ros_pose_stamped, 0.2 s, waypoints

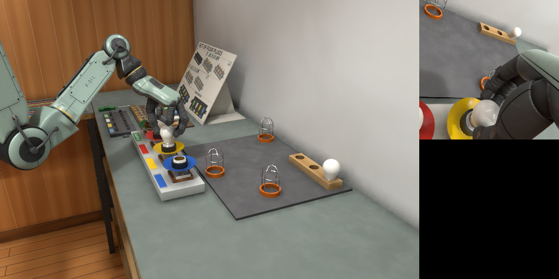R 457 221 129, 0 1 -100, 92 -38 0, 40, tips 18 26 148, 31 85 150, 8 86 150, -13 51 69. Base. Camera 419 -762 512, 15 91 -39, 98 -17 -3
pose: {position: {x: 0.4574, y: 0.2212, z: 0.1289}, orientation: {x: -0.832, y: -0.555, z: -0.002, w: 0.004}}
gripper: {position: 0.0403}
thumb: {thumb_x: 0.0185, thumb_y: 0.0259, thumb_z: 0.1484}
index: {index_x: 0.0313, index_y: 0.0848, index_z: 0.1495}
middle: {middle_x: 0.0082, middle_y: 0.0859, middle_z: 0.1499}
ring: {ring_x: -0.0134, ring_y: 0.0507, ring_z: 0.0689}
base: {forward: 0.0000, left: 0.0000, turn_left: 0.000}

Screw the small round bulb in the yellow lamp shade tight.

pose: {position: {x: 0.4563, y: 0.2202, z: 0.1298}, orientation: {x: -0.731, y: -0.682, z: 0.002, w: 0.001}}
gripper: {position: 0.0415}
thumb: {thumb_x: 0.0184, thumb_y: 0.0249, thumb_z: 0.1484}
index: {index_x: 0.0313, index_y: 0.0858, index_z: 0.1495}
middle: {middle_x: 0.0082, middle_y: 0.0869, middle_z: 0.1499}
ring: {ring_x: -0.0134, ring_y: 0.0507, ring_z: 0.0694}
base: {forward: 0.0000, left: -0.0001, turn_left: 0.000}
